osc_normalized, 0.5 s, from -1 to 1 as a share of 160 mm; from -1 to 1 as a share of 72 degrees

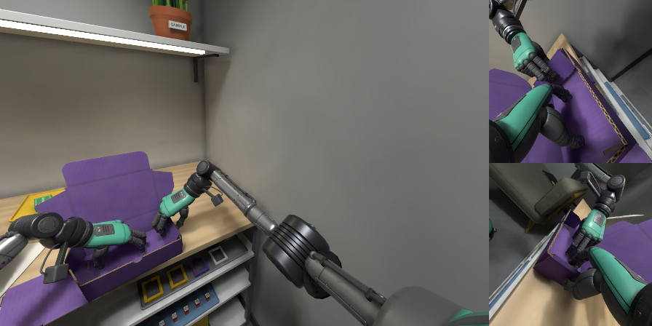R 638 -52 44, 14 13 -98, -17 98 11, 22, tips 16 37 123, 23 74 126, 6 74 125, -10 41 62, -21 40 56. L 611 87 17, 22 3 -98, -23 97 -2, 81, tips 13 1 124, 23 -95 125, 7 -96 125, -10 -41 65, -21 -39 58. Base. Head -26 17. Camera 149 -41 491, 81 -42 -41, -43 -90 6

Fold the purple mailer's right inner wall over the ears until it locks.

[-0.001, -0.001, 0.021, 0.158, 0.025, 0.023, 0.92, 0.002, 0.049, -0.019, -0.002, -0.024, -0.006, 0.001, -0.021, -0.006, 0.000, 0.006, -0.005, 0.000, 0.000, 0.000, 0.000, 0.000, 0.000, 0.000, 0.000, 0.000, -0.69, 0.000, 0.000, 0.000, 0.000, 0.000, 0.000, 0.000, 0.000, 0.000, 0.000, 0.000, 0.000, 0.000, 0.000, 0.000, 0.000, 0.000, 0.000, 0.000, 0.000]
